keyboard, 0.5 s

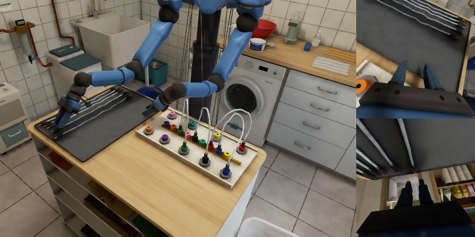R -501 746 928, -42 71 -57, 81 0 -59, 21. L -120 767 1085, -68 71 20, 28 0 96, 44. Base. Camera 820, 3 60 80, 100 -5 0

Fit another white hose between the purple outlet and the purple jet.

R> a5 f45 s7 q1
